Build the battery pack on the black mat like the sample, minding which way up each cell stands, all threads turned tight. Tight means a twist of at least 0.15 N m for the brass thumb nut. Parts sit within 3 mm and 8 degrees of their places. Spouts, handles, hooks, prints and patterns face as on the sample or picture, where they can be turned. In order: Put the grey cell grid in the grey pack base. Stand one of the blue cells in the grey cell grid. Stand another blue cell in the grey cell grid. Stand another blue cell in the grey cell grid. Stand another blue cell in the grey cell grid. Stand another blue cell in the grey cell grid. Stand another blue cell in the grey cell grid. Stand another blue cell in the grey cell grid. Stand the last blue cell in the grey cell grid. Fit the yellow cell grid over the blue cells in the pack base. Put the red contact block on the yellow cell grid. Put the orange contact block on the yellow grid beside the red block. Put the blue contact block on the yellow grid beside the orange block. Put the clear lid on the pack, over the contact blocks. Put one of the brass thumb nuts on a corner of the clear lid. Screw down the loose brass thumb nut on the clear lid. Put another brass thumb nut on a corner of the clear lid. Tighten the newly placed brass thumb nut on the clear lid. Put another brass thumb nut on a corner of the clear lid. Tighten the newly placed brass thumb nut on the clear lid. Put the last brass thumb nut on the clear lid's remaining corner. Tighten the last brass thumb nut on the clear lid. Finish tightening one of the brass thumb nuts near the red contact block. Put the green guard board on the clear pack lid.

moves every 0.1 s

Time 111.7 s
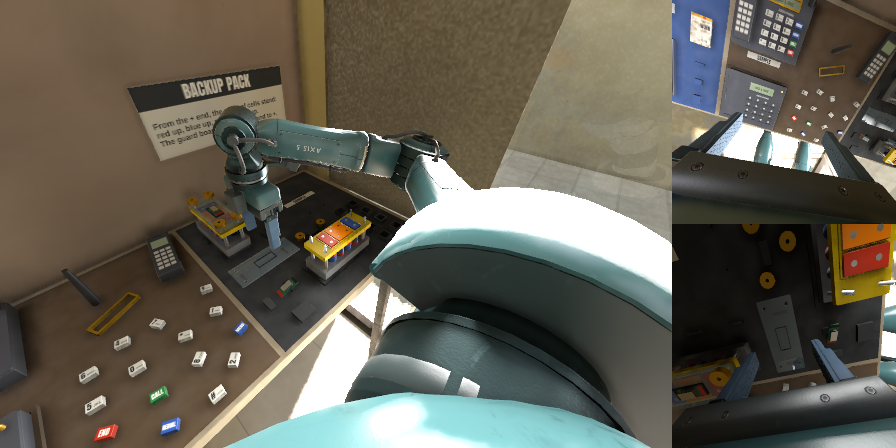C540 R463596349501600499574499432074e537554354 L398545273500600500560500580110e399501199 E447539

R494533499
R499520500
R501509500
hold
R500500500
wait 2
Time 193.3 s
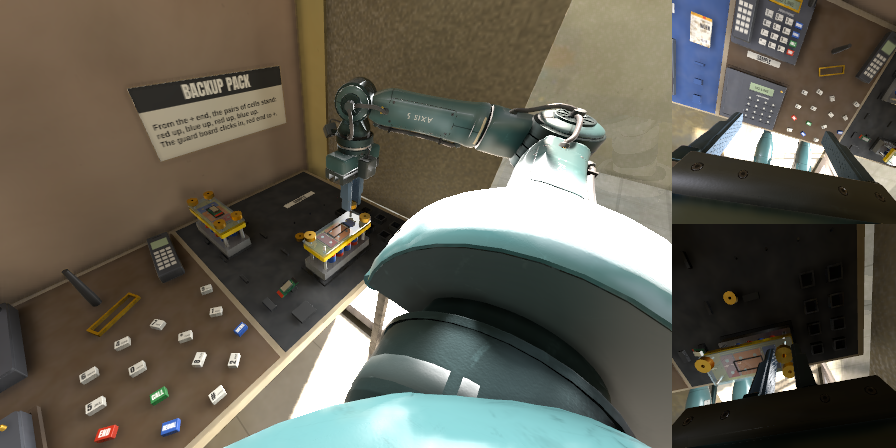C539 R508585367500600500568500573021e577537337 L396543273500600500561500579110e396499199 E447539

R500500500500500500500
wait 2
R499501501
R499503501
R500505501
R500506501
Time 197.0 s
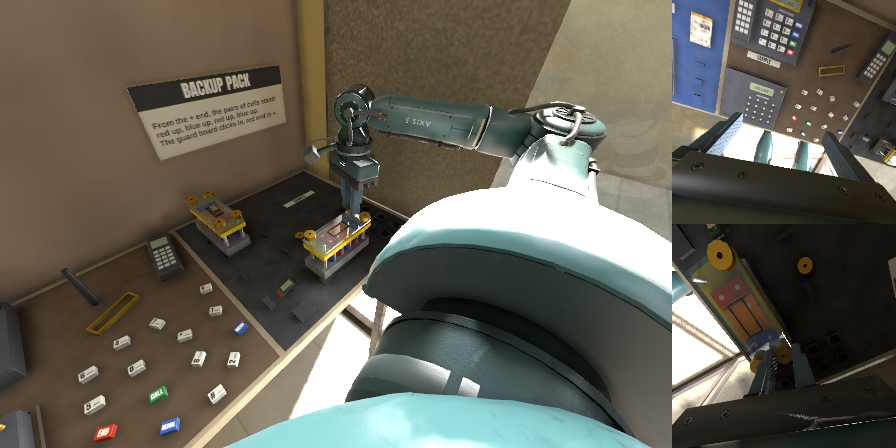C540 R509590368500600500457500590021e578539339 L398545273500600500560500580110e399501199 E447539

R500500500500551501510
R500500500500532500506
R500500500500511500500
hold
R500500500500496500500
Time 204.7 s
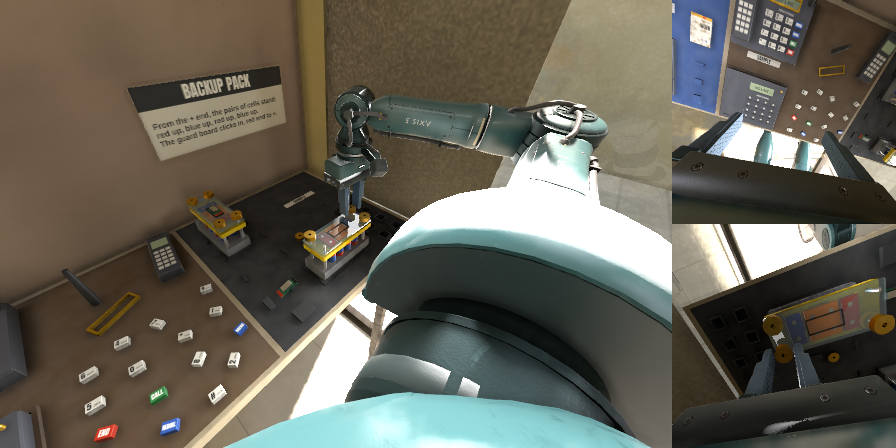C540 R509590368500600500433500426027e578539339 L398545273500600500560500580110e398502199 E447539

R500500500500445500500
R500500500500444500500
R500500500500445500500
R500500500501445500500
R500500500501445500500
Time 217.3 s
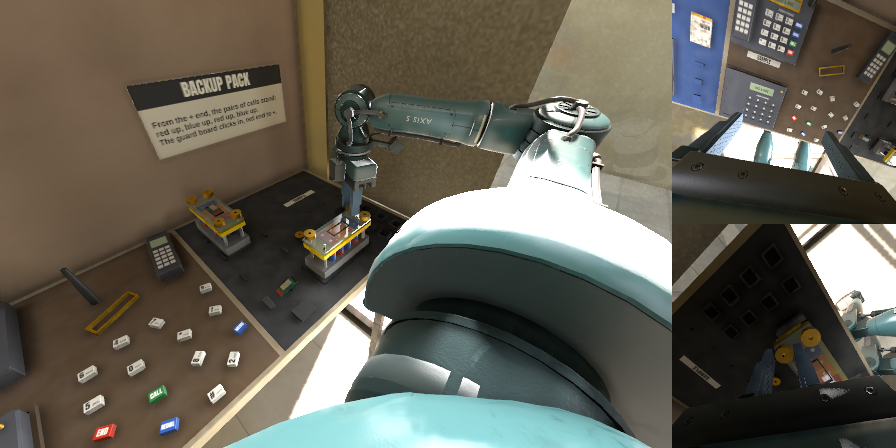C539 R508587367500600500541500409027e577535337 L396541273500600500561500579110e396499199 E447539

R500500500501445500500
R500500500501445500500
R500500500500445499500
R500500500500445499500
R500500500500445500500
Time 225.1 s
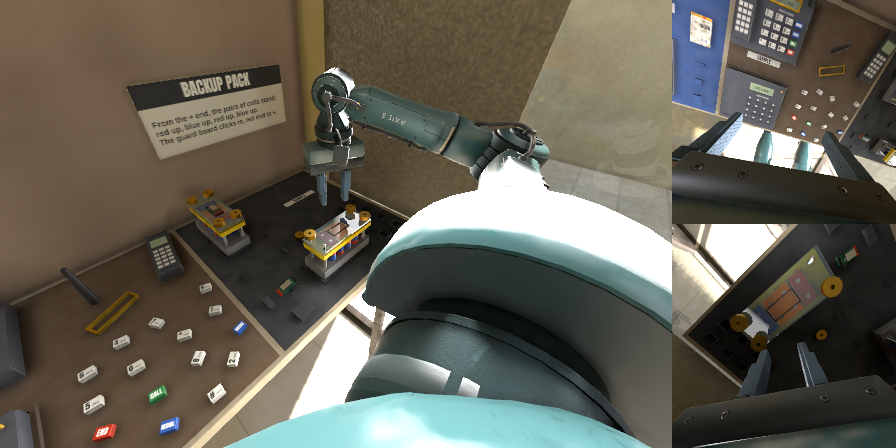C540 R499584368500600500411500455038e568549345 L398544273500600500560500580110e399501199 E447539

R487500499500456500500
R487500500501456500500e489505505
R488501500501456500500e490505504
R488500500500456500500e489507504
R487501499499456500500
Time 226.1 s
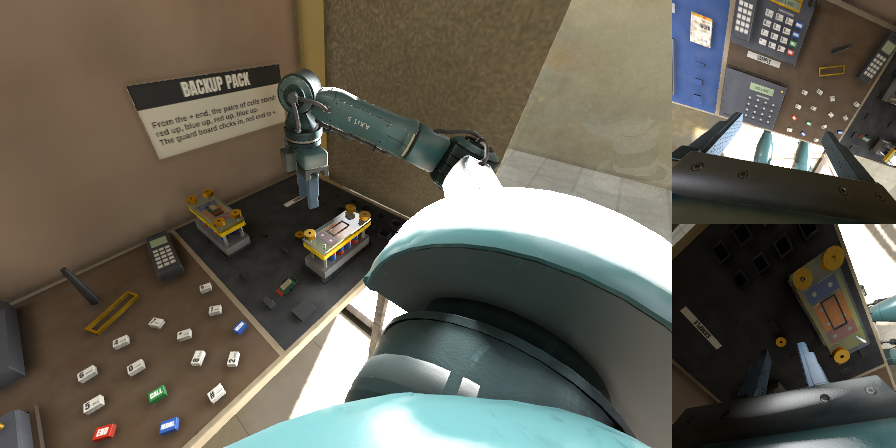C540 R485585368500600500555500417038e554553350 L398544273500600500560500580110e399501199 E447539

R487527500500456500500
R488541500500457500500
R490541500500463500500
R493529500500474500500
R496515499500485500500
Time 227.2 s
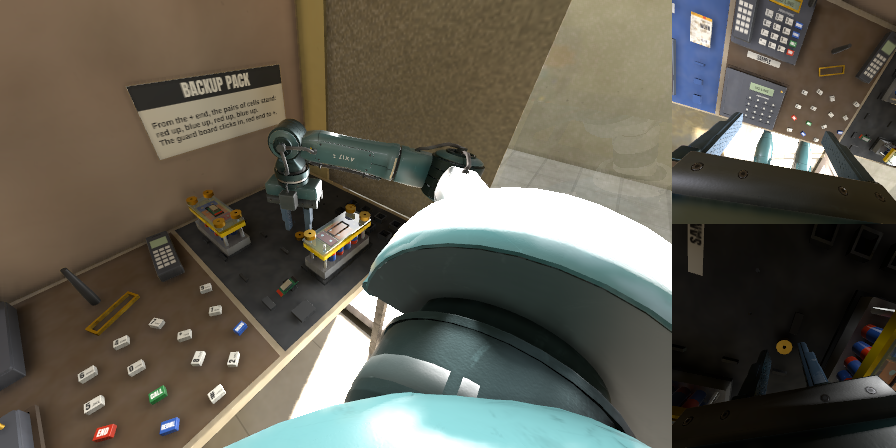C540 R479605367500600500598500478038e551559350 L398544273500600500560500580110e399501199 E447539

R500513499
R500514500
R500512500
hold
R500502500501500500475
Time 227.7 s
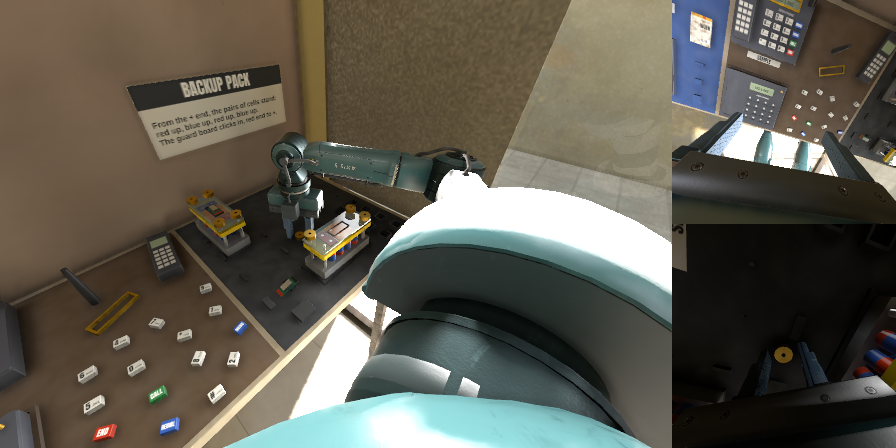C539 R478608366500600500597500477038e551557348 L396542273500600500561500579110e396499199 E447539

hold
hold
hold
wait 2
R500499500
R500491500
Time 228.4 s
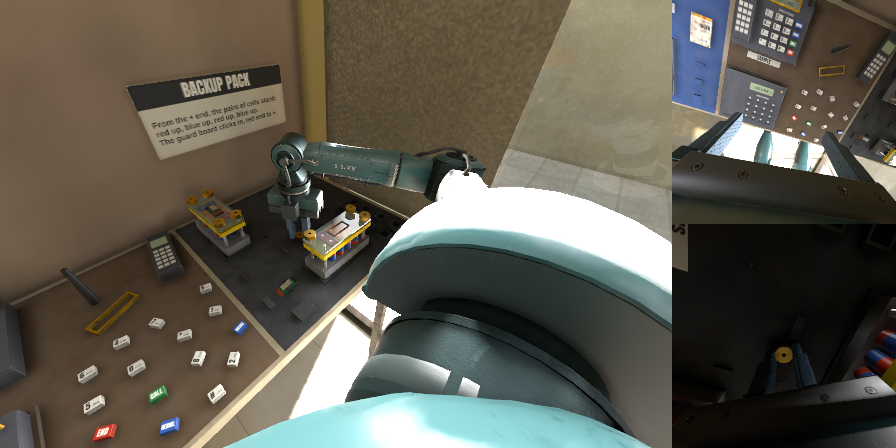C540 R479611367500600500598501478023e552560350 L398544273500600500560500580110e399501199 E447539

R501481499500498500500
R504465494500491500500
R507452488500482500500
R512449480500470500500
R515455473500459499500
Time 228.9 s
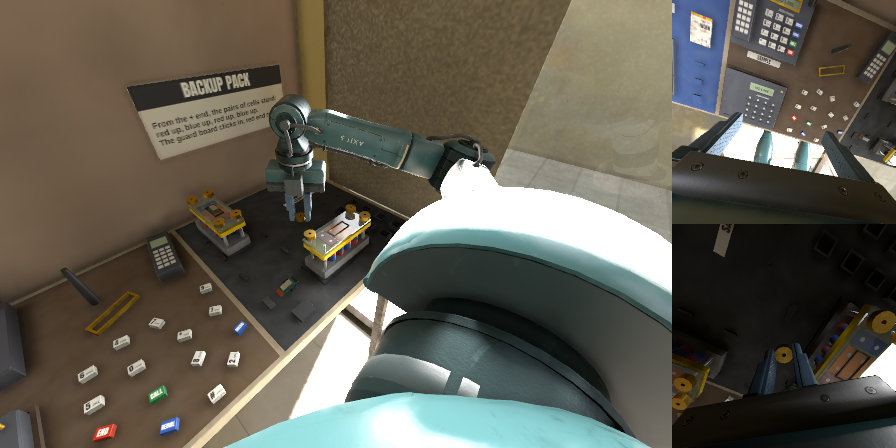C540 R482590362499600501600501506023e555554350 L398544273500600500560500580110e399501199 E447539

R517472471500454499500
R517488471500453499500
R517497471500454499500
R517501471500455499500
R516502472499456499500
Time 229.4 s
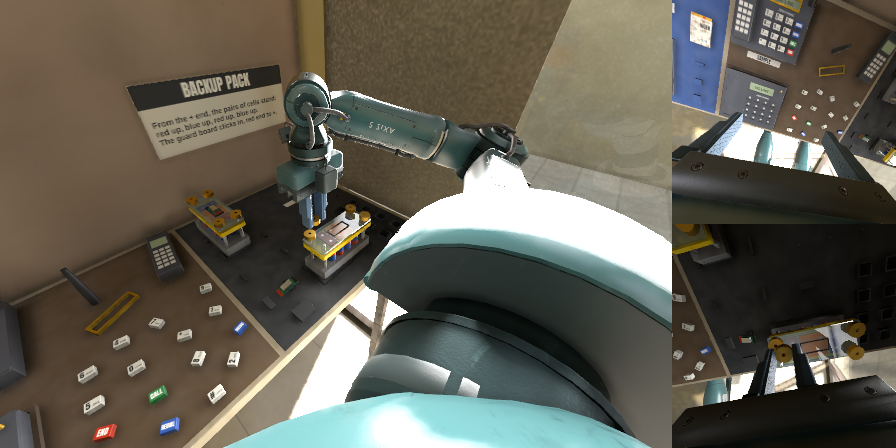C540 R491582346499600501559500581023e564548347 L398544273500600500560500580110e399501199 E447539

R514502475499461500500
R509508484500475500500
R504512493500489500500
R501509498
hold
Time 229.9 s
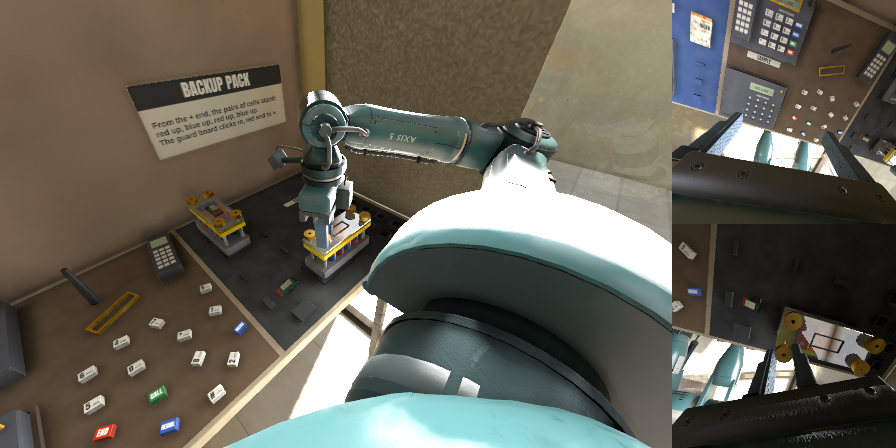C539 R494584337499600500523500597023e568543343 L396542273500600500561500579110e396499199 E447539

R499500501500500500500
hold
R500500500
hold
hold
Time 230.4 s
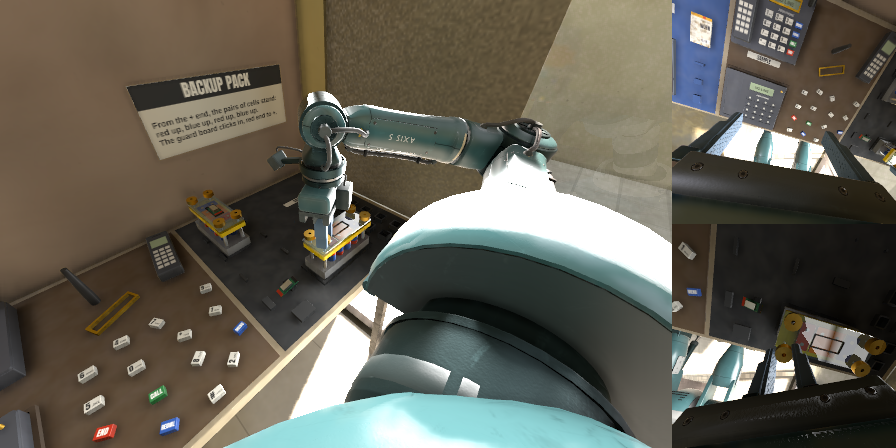C540 R496586338499600500522500598023e570546344 L398544273500600500560500580110e399501199 E447539

hold
R500501500
R500503500
R499505500500500499500
R499506500
R500506501
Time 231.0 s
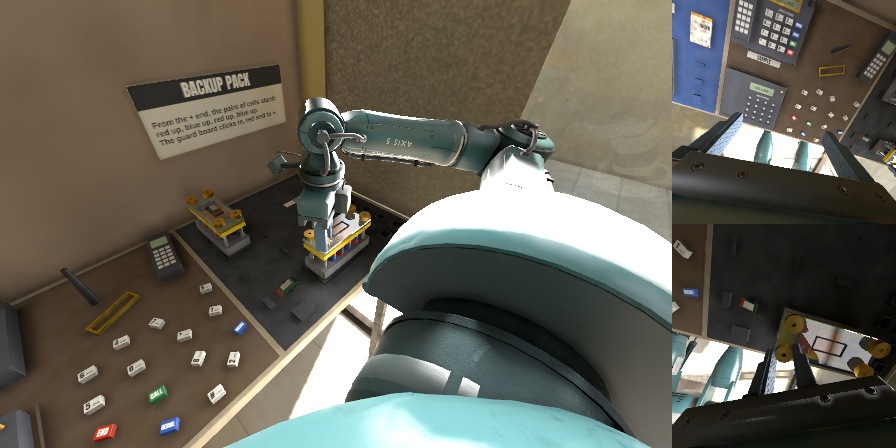C539 R494586338500600500523500597023e568544343 L396542273500600500561500579110e396499199 E447539

R500506500
R500504500
R500500500
hold
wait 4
R500500500500524500500
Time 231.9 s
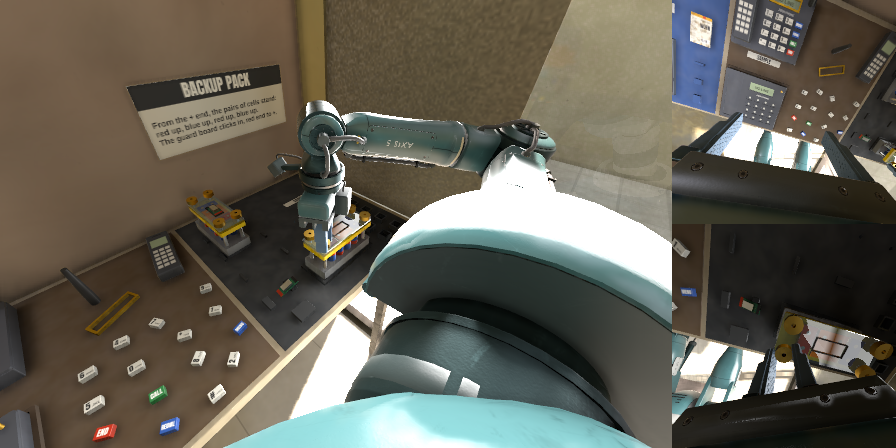C540 R496589339500600500522500598023e570546344 L398544273500600500560500580110e399501199 E447539

R500500500500547500500
R500500500500554500500
R500500500500555500500
R500500500500556500500
R500500500500556500500
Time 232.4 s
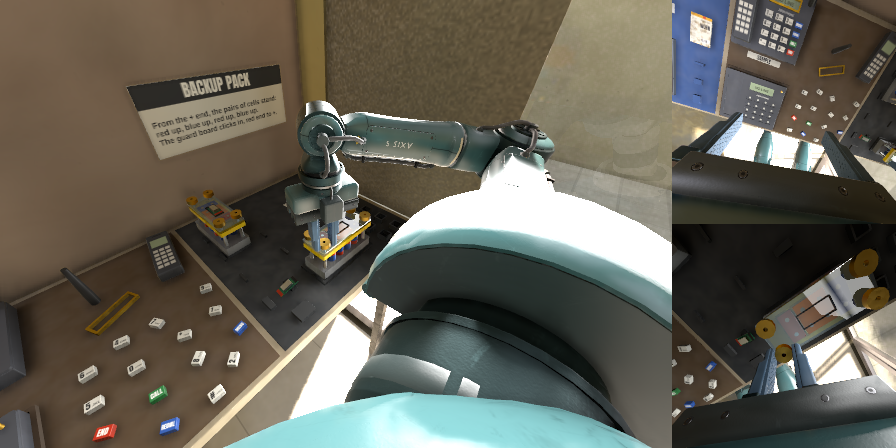C540 R495589338500600500593500536023e569546345 L398544273500600500560500580110e399501199 E447539

R500500500500556500500
R500500500500556500500
R500500500500555500500
R501500500500555500500
R501500500500556500500
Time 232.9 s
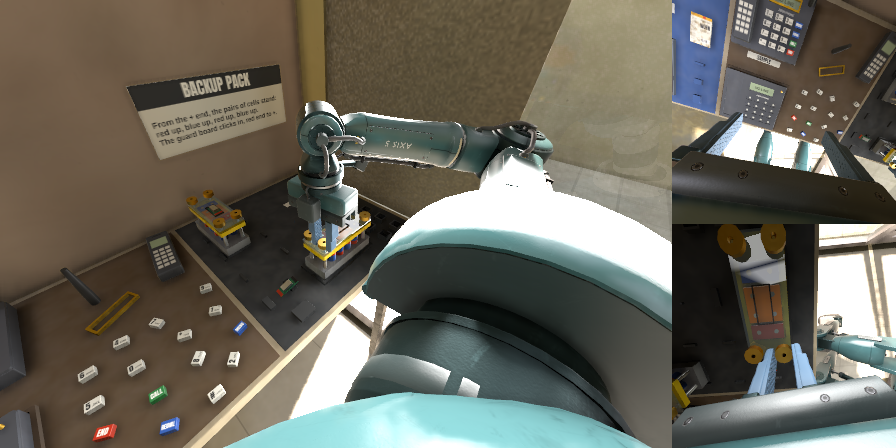C539 R494587338500600500576500435023e568544343 L396542273500600500561500579110e396499199 E447539

R501500500500556500500
R501500500500556500500
R501500500500555500500
R501500500500555500500
R501500500500556500500
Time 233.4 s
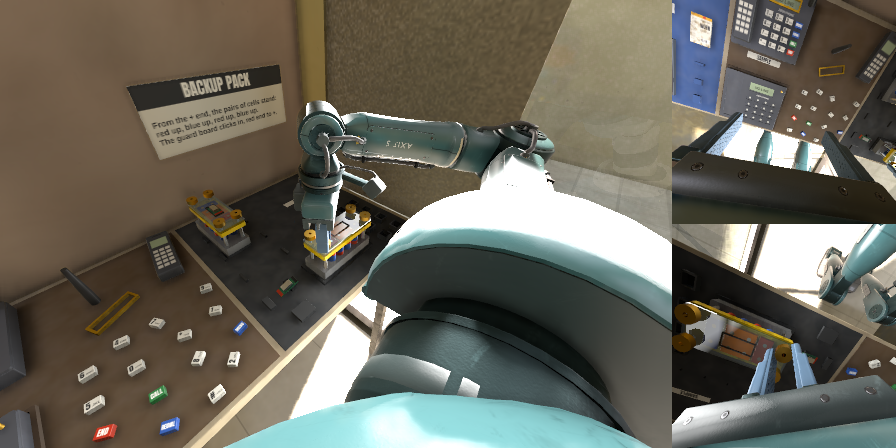C539 R494587338500600499480499402023e568544343 L396542273500600500561500579110e396499199 E447539

R501500500500556500500
R500500500500555500500
R500500500500555500500
R501500500500556500500
R500500500500556500500
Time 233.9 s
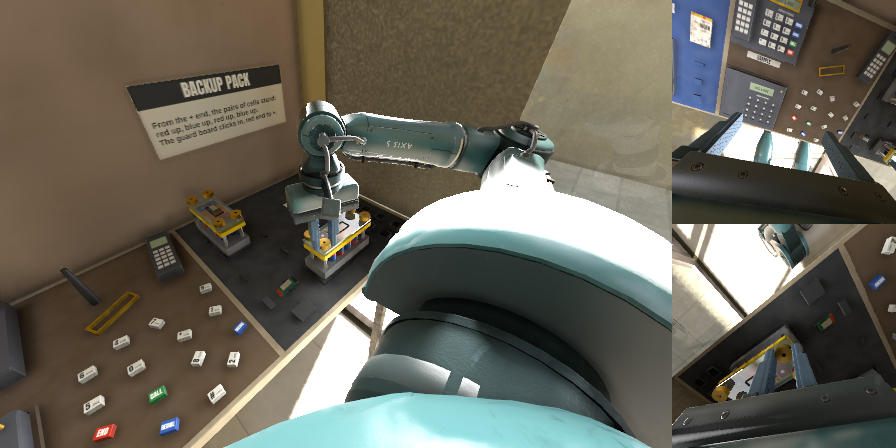C540 R495589339500600500405500469023e570547344 L398544273500600500560500580110e399501199 E447539

R500500500500555500500
R500500500500555500500
R500500500500556500500
R500500500500556500500
R500500500500552500510
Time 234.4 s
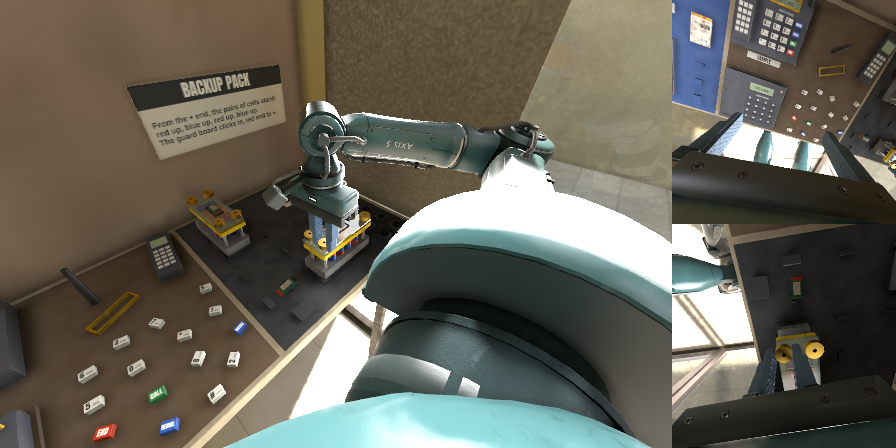C540 R496589339500600500427500568023e569547344 L398544273500600500560500580110e399501199 E447539

R500500500500532500505e501497501
R500500500500507500500
R500500500500478500500
R500500500500456500500
R500500500500447500500
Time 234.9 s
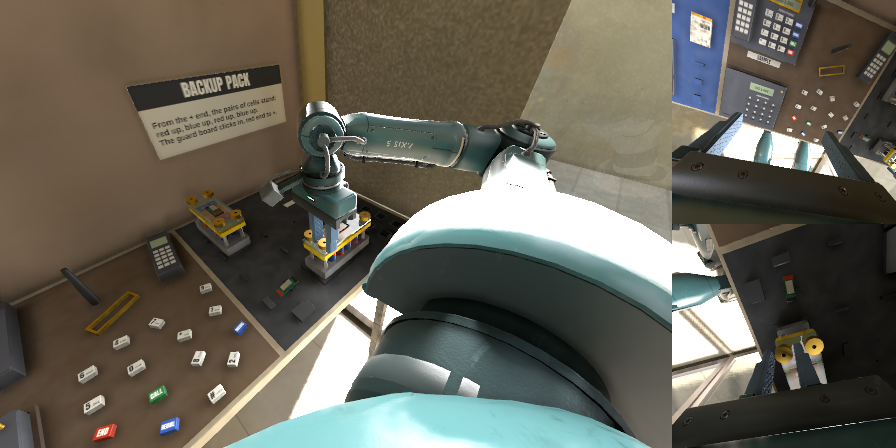C540 R496589339500600500423500564028e570546344 L398544273500600500560500580110e399501199 E447539

R500500500500445500500
R500500500500444500500
R500500500500445500500
R500500500500445500500
R500500500500445500500
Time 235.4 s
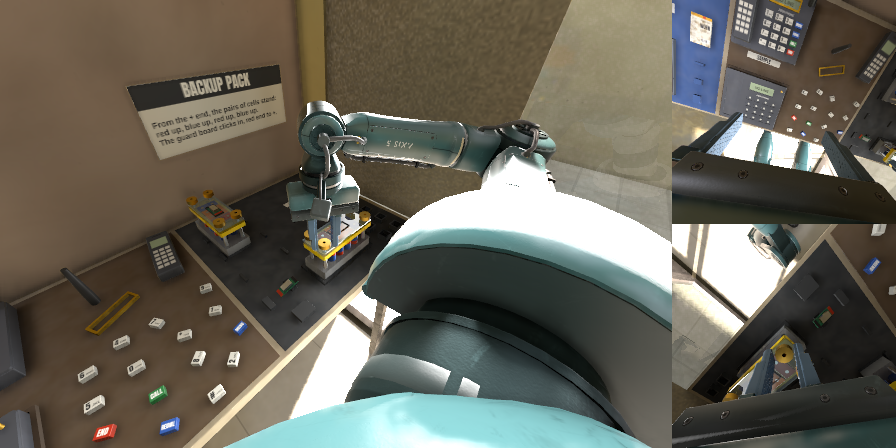C540 R496589339500600499407500464028e570546344 L398544273500600500560500580110e399501199 E447539

R500500500500445500500
R500500500500445500500
R500500500500445500500
R500500500500444500500
R500500500500444500500
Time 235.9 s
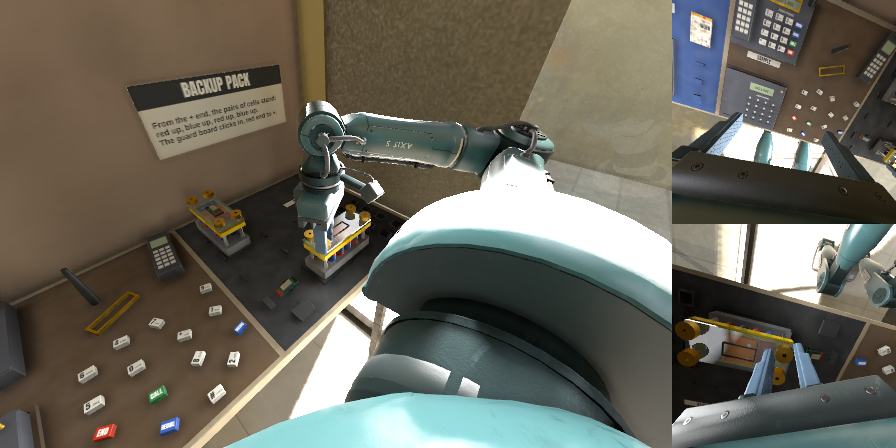C540 R496589339500600499486499401028e569547345 L398544273500600500560500580110e399501199 E447539

R500500500500445500500
R500500500500445500500
R500500500500445500500
R500500500500445500500
R500500500500445500500
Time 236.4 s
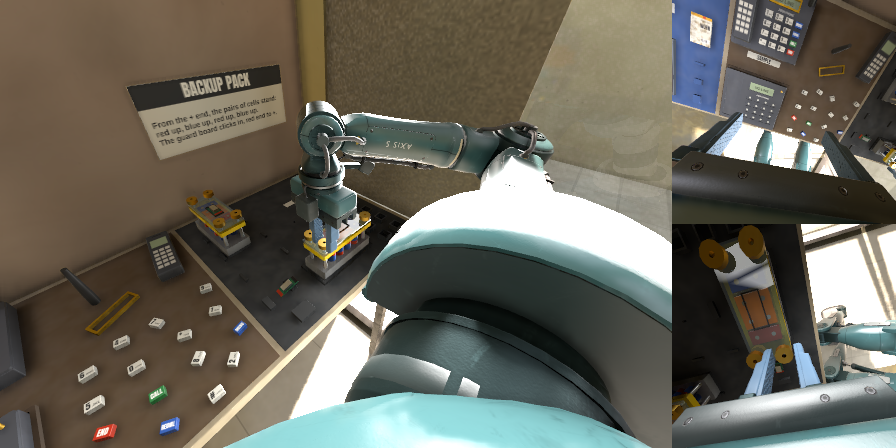C540 R496589339500600500579500439028e569547345 L398544273500600500560500580110e399501199 E447539

R500500500500445500500
R500500500500445500500e501497500
R500500500500445500500
R500500500500444500500
R500500500500445500500
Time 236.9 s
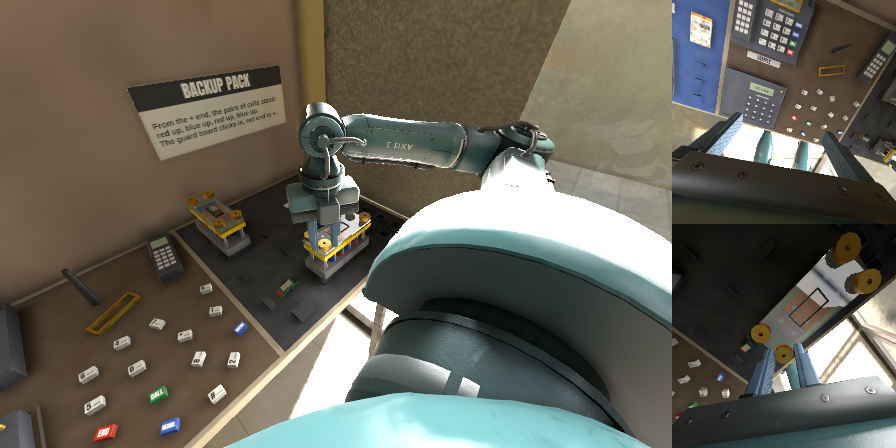C540 R496590339500600500592500539028e570547344 L398545273500600500560500580110e398501199 E447539

R500500500500445500500
R500500500500445500500
R500500500500448500484
R500500500500468500500
R500500500500489500500
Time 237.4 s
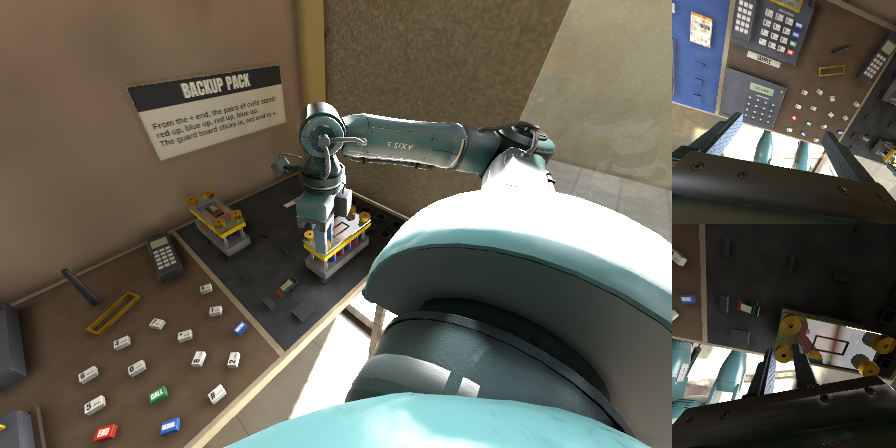C540 R495590338500600499526501596022e570547344 L398545273500600500560500580110e398501199 E447539

hold
hold
hold
R500500500500524500500
R500500500500547500500
R500500500500555500500
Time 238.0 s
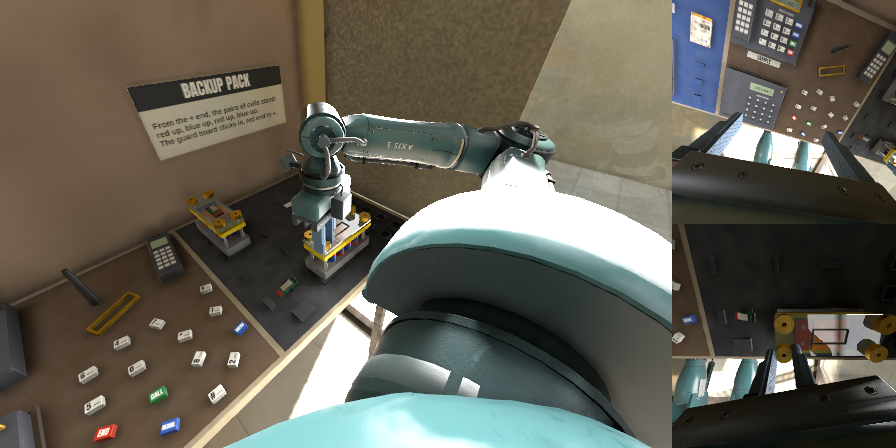C540 R495590339500600500557501582021e570547344 L398545273500600500560500580110e398501199 E447539

R500500500500555500500
R500500500500555500500
R500500500500556500500
R500500500500555500500
R500500500500555500500
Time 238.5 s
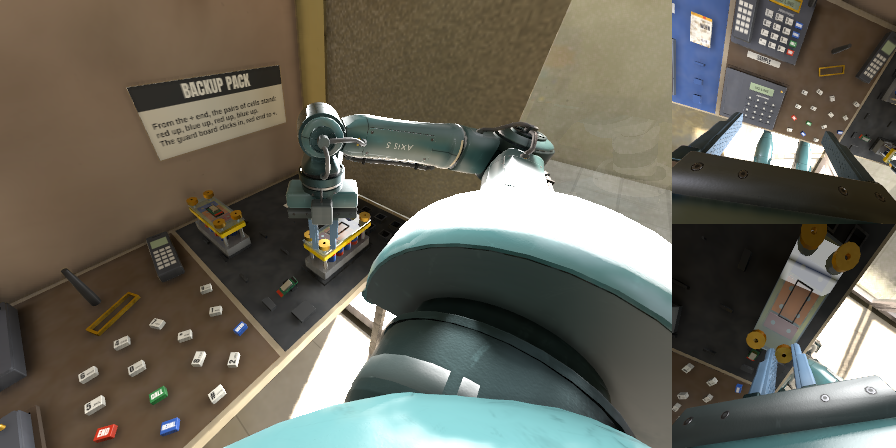C540 R495590338500600500600500491021e569547344 L398545273500600500560500580110e398501199 E447539

R500500500500555500500
R500500500500555500500
R500500500500556500500
R500500500500556500500
R500500500500555501500
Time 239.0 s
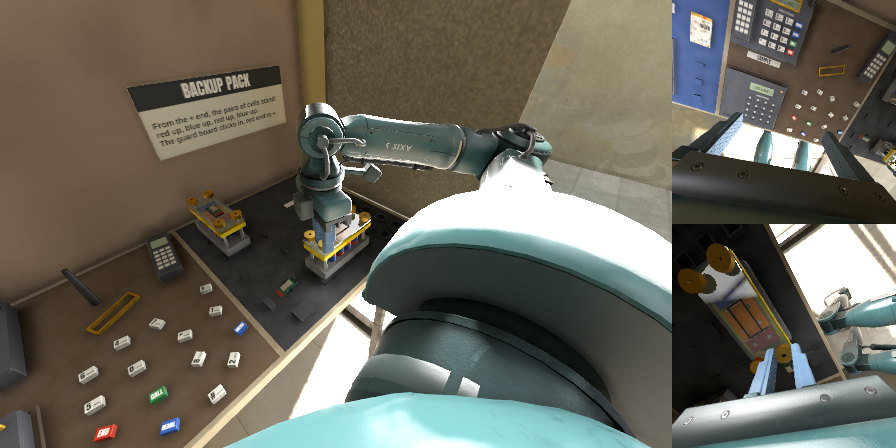C540 R495590338500600500541500409021e569548345 L398545273500600500560500580110e398501199 E447539

R500500500500555501500
R500500500500555500500e501496500 Le501500500
R500500500500556500500
R500500500500556500500
R500500500500555500500
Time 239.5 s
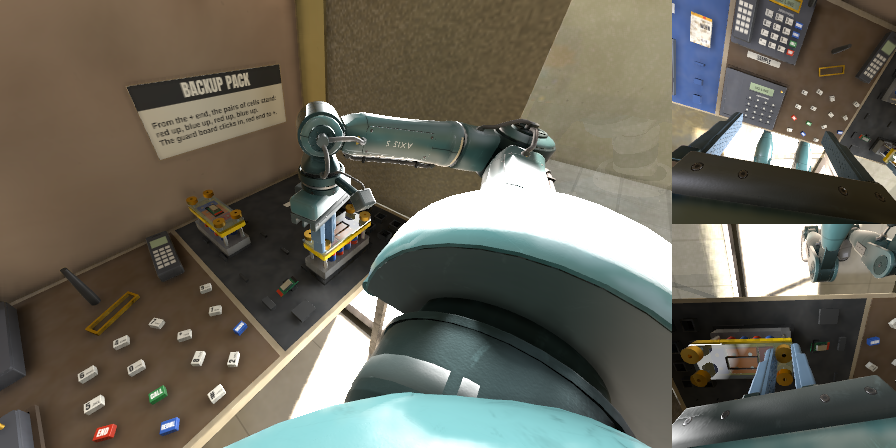C539 R494587338500600500440500420021e568543343 L396542273500600500561500579110e396498199 E447539

R500500500500555500500
R500500500500556500500
R500500500500555501500
R500500500500555501500
R500500500500555500500
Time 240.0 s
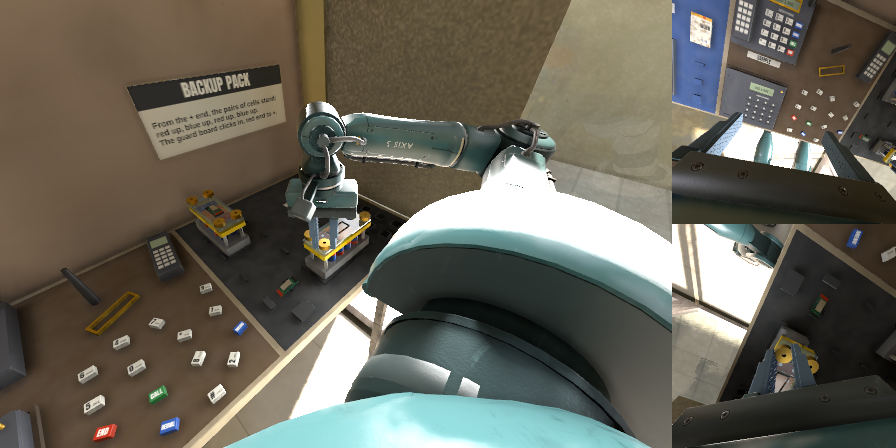C539 R494587338500600500400500503021e568544343 L396542273500600500561500579110e396498199 E447539

R500500500500555500500
R500500500500556500500
R500500500500552500510
R500500500500532500506
hold
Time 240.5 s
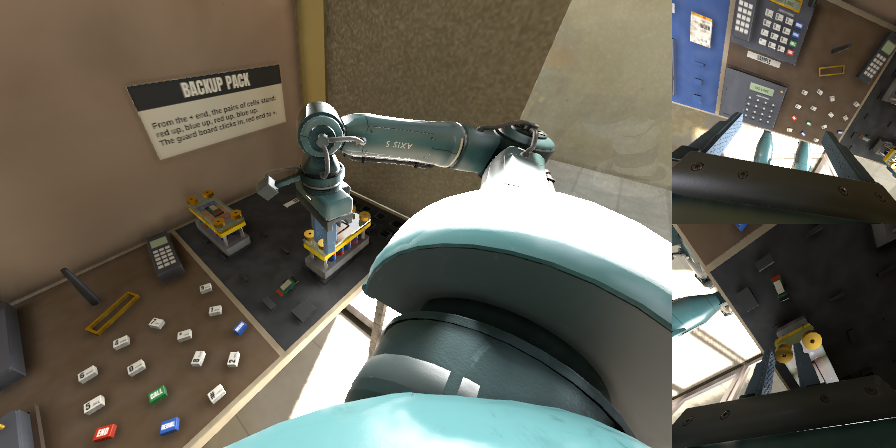C540 R495589339500600500449500586030e569546345 L398544273500600500560500580110e399501199 E447539

hold
R500500500500496500500
R500500500500477500500
R500500500500456500500
R500500500500446500500
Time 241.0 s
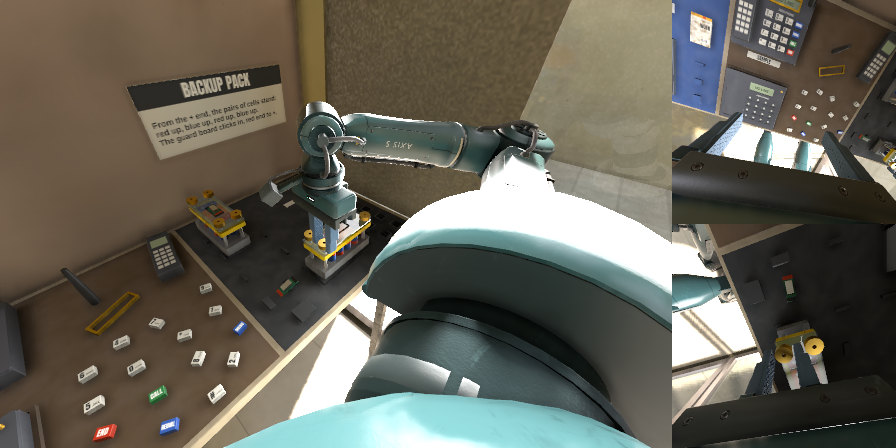C540 R496589339500600500423501564027e569547345 L398544273500600500560500580110e399501199 E447539

R500500500500445500500
R500500500500445500500
R500500500500445500500
R500500500500444500500
R500500500500444500500
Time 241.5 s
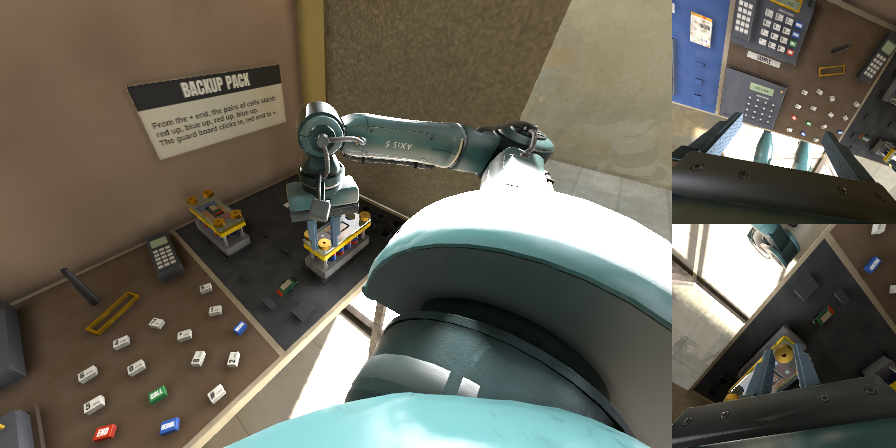C540 R496589339500600500403500475027e569547345 L398544273500600500560500580110e399501199 E447539

R500500500500445500500
R500500500500445500500
R500500500500445500500
R500500500500445500500
R500500500500444500500
